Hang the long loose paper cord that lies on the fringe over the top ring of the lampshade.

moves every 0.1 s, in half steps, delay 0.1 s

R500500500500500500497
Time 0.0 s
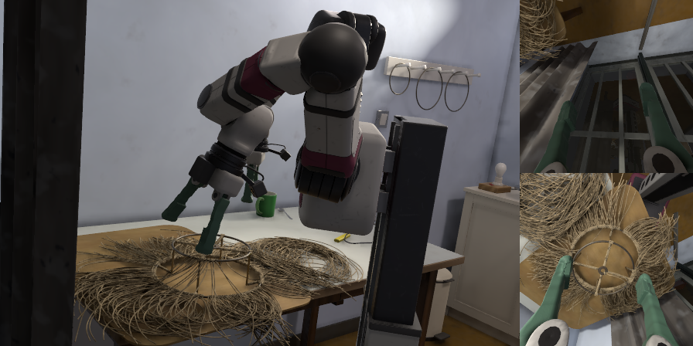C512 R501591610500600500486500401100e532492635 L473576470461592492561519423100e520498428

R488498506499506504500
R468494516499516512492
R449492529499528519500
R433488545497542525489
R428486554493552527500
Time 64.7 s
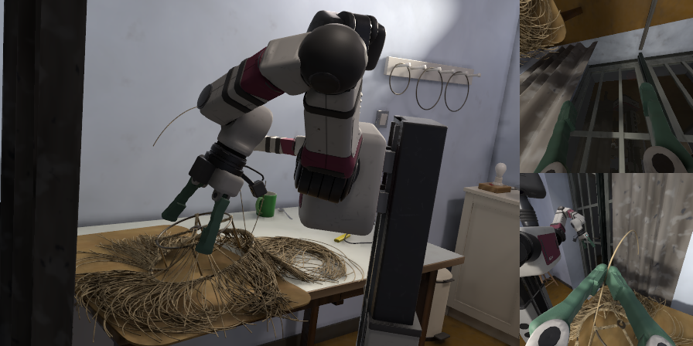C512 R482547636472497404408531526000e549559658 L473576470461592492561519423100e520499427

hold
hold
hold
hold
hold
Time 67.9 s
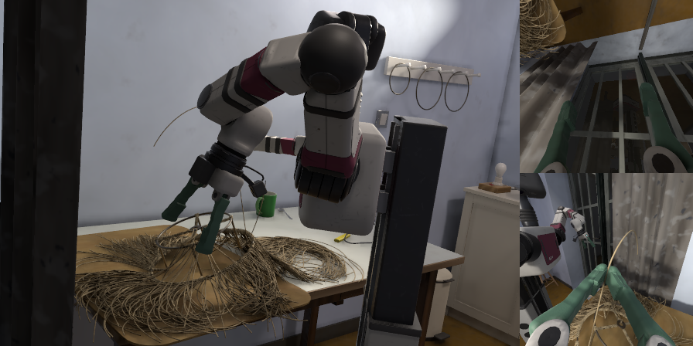C512 R482547636472497404408531526000e549559658 L473576470461592492561519423100e520499427

hold
hold
hold
hold
hold
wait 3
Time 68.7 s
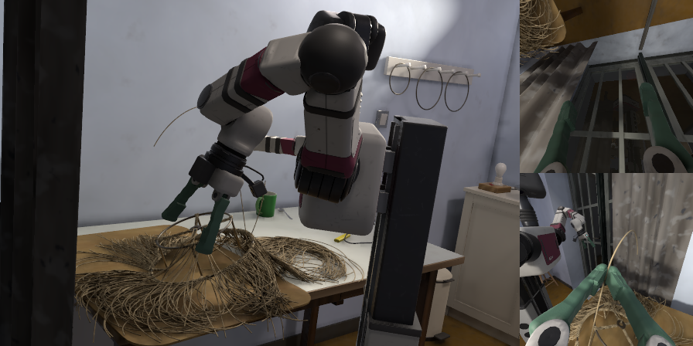C512 R482547636472497404408531526000e549559658 L473576470461592492561519423100e520499427

hold
hold
hold
hold
hold
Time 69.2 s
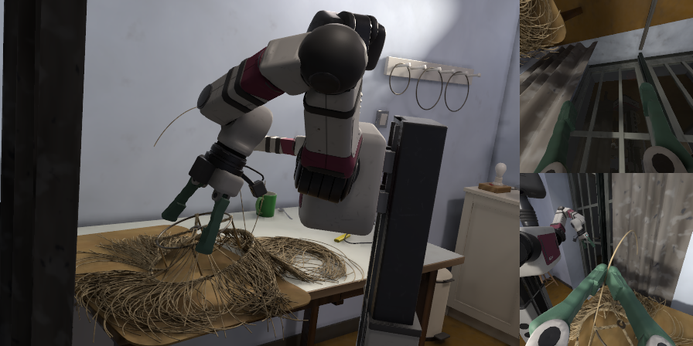C512 R482547636472497404408531526000e549559658 L473576470461592492561519423100e520499427

hold
hold
hold
hold
hold
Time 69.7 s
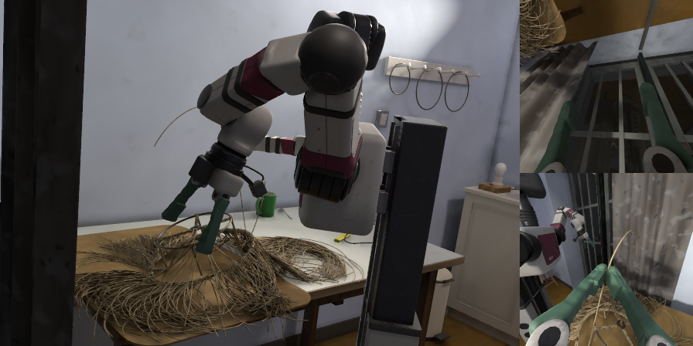C512 R482547636472497404408531526000e549559658 L473576470461592492561519423100e520499427

hold
hold
hold
hold
hold
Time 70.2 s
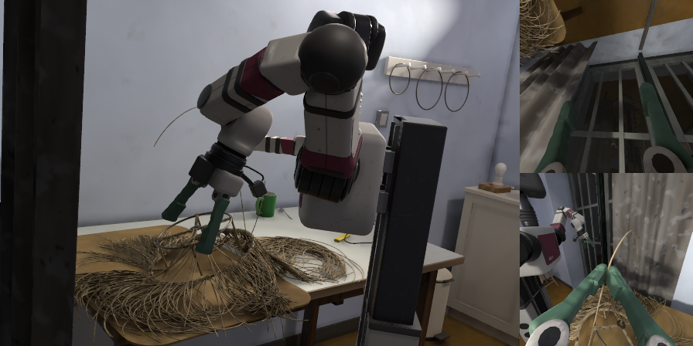C512 R482547636472497404408531526000e549559658 L473576470461592492561519423100e520499427

hold
hold
hold
hold
hold
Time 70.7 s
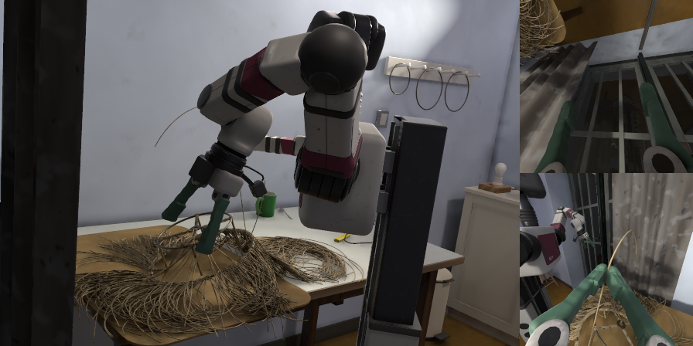C512 R482547636472497404408531526000e549559658 L473576470461592492561519423100e520499427

hold
hold
hold
hold
hold
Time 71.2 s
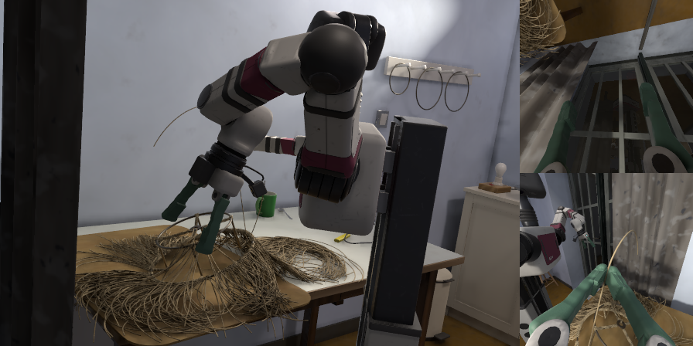C512 R482547636472497404408531526000e549559658 L473576470461592492561519423100e520499427

hold
hold
hold
hold
hold
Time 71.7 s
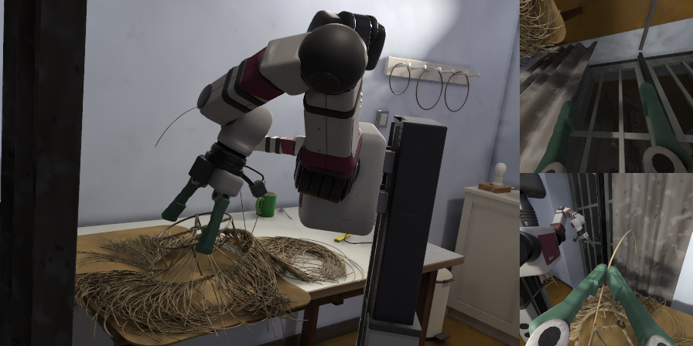C512 R482547636472497404408531526000e549559658 L473576470461592492561519423100e520499427

hold
hold
hold
hold
hold
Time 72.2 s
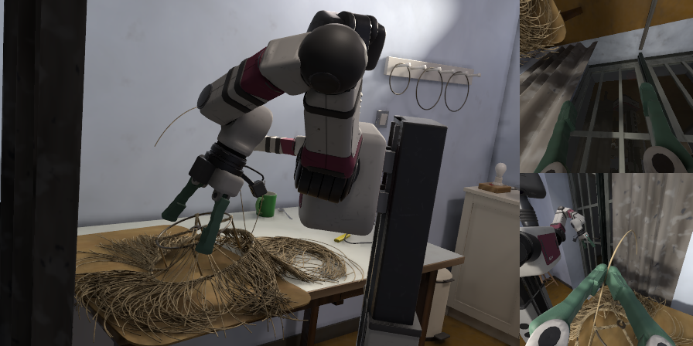C512 R482547636472497404408531526000e549559658 L473576470461592492561519423100e520499427

hold
hold
hold
R503510485504494501500
R508524469510490503500
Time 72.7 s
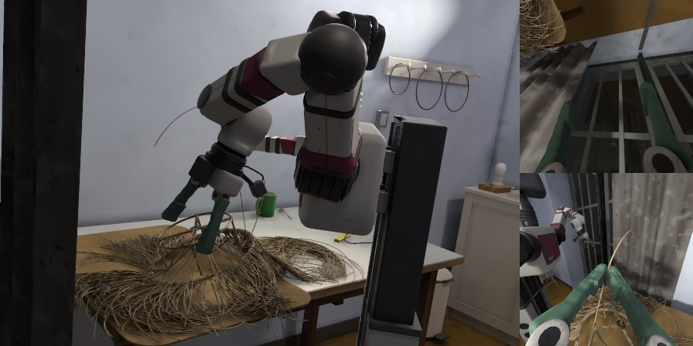C512 R482547636472497404408531526000e549559658 L473576470461592492561519423100e520499427

R511534458515486503500
R513538455516484505500
R513538452516484505500
R514536451515486503500
R515528446513490502500
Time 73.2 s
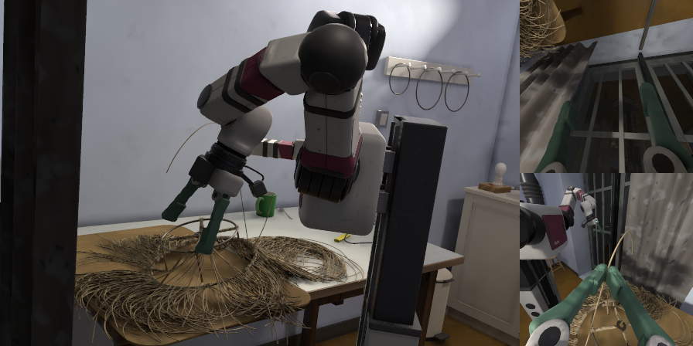C512 R485557625484509402405525517000e549562657 L473576470461592492561519424100e520499427

R514520443513492502500
R512516442513496502500
R511514441510498503500
R512514442509498501500
R513518445509498501500
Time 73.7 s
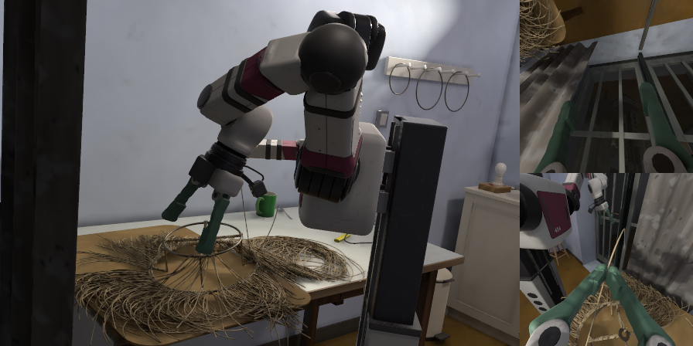C512 R489563609491520402403520513000e553560657 L473576470461592492561519424100e520499428

R514530453509500501500
R514540463508500503500
R512542477
R509536487503500500500
R506520495503500500500
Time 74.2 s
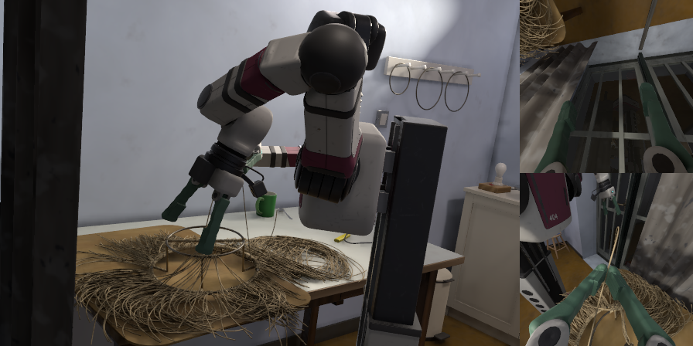C512 R492572598491526404402517514000e557565656 L473576469461592492561519424100e520499428

hold
hold
hold
hold
R498500499
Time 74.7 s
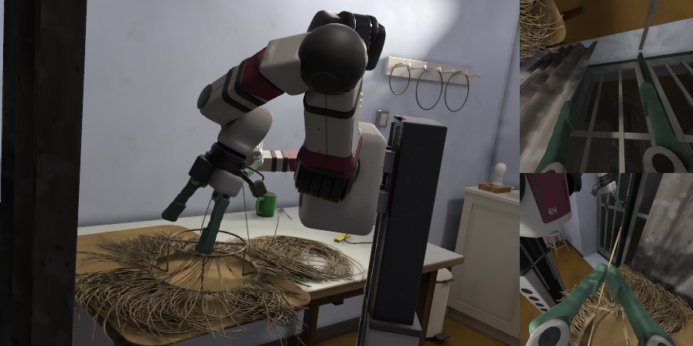C512 R493574597491528404403517514000e558566655 L473576470461592492561519423100e520499427

hold
hold
hold
hold
hold
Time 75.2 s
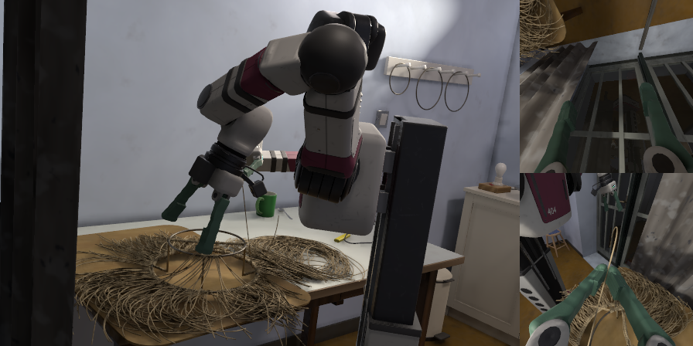C512 R493575597491528404403517514000e557567655 L473576470461592492561519423100e520499427

hold
hold
hold
hold
hold
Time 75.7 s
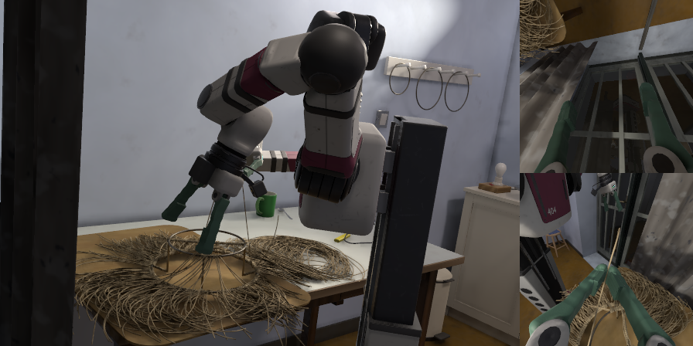C512 R493575597491528404403517514000e557567655 L473576470461592492561519424100e520499427

hold
hold
hold
hold
hold
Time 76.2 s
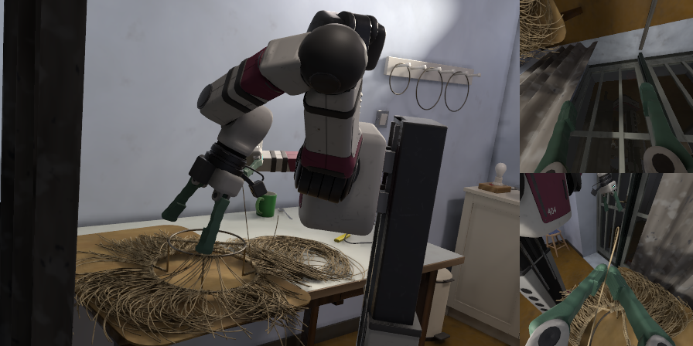C512 R493575597491528404403517514000e557567655 L473576470461592492561519424100e520499427

hold
hold
hold
hold
hold
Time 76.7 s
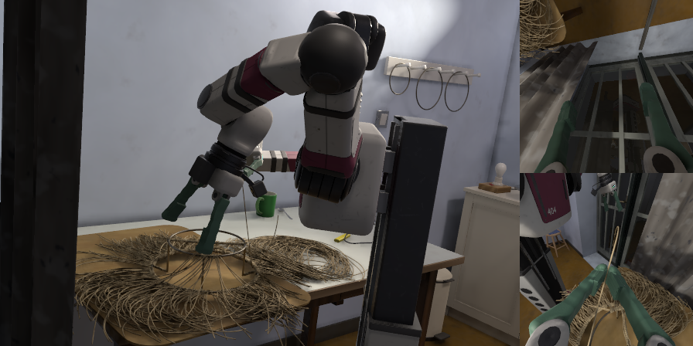C512 R493575597491528404403517514000e557567655 L473576470461592492561519424100e520499427

hold
hold
hold
hold
hold
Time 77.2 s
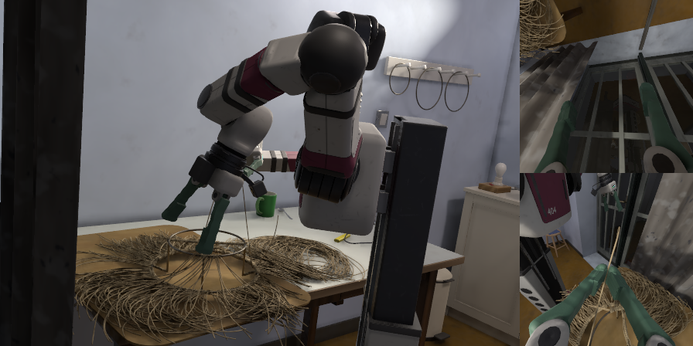C512 R493575597491528404403517514000e557567655 L473576470461592492561519424100e520499427

hold
hold
hold
hold
hold
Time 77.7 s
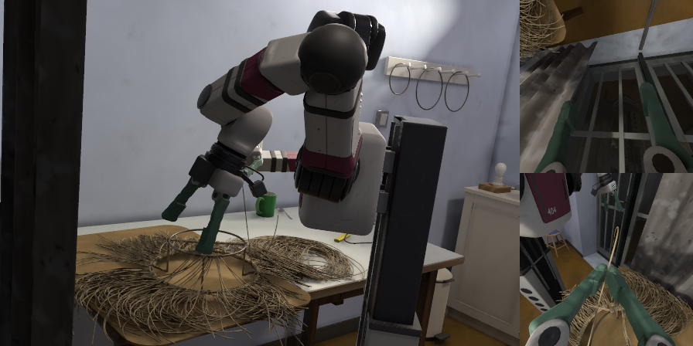C512 R493575597491528404403517514000e557567655 L473576470461592492561519424100e520499427

hold
hold
hold
hold
hold
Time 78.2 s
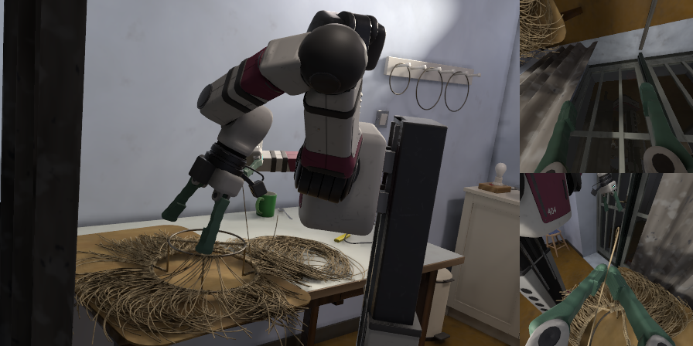C512 R493575597491528404403517514000e557567655 L473576470461592492561519424100e520499427

hold
hold
hold
hold
hold
